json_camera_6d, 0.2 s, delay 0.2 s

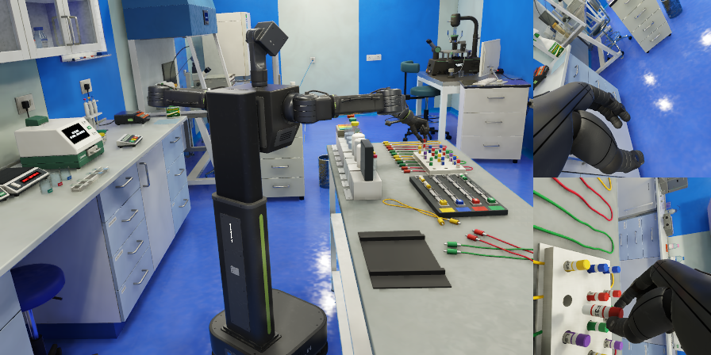R 691 -165 1971, 38 92 -13, 81 -26 53, 3, tips 13 28 104, 13 50 105, 5 37 55, -8 34 50, -18 34 44. L -254 -251 2304, 6 95 32, 10 31 -94, 36, tips 13 -15 105, 20 -64 105, 6 -64 105, -8 -34 55, -18 -33 50. Base. Camera 614, -6 -95 -32
{"right": {"position": [0.691, -0.165, 1.971], "rotation": [-0.453, 0.308, 0.837, 0.806, -0.259, 0.532], "gripper": 0.003, "thumb": [0.013, 0.028, 0.104], "index": [0.013, 0.050, 0.105], "middle": [0.005, 0.037, 0.055], "ring": [-0.008, 0.034, 0.050], "little": [-0.018, 0.034, 0.044]}, "left": {"position": [-0.254, -0.251, 2.304], "rotation": [0.993, -0.088, 0.079, 0.103, 0.311, -0.945], "gripper": 0.036, "thumb": [0.013, -0.015, 0.105], "index": [0.020, -0.064, 0.105], "middle": [0.006, -0.064, 0.105], "ring": [-0.008, -0.034, 0.055], "little": [-0.018, -0.033, 0.050]}, "base": [0.000, 0.000, 0.000]}

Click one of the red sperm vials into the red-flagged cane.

{"right": {"position": [0.689, -0.145, 1.864], "rotation": [-0.358, -0.038, 0.933, 0.903, -0.267, 0.336], "gripper": 0.000, "thumb": [0.013, 0.035, 0.102], "index": [0.014, 0.044, 0.103], "middle": [0.005, 0.037, 0.055], "ring": [-0.008, 0.035, 0.049], "little": [-0.018, 0.034, 0.045]}, "left": {"position": [-0.254, -0.251, 2.302], "rotation": [0.993, -0.089, 0.079, 0.103, 0.313, -0.944], "gripper": 0.036, "thumb": [0.013, -0.015, 0.105], "index": [0.020, -0.064, 0.105], "middle": [0.006, -0.064, 0.105], "ring": [-0.008, -0.034, 0.055], "little": [-0.018, -0.033, 0.050]}, "base": [0.000, 0.000, 0.000]}
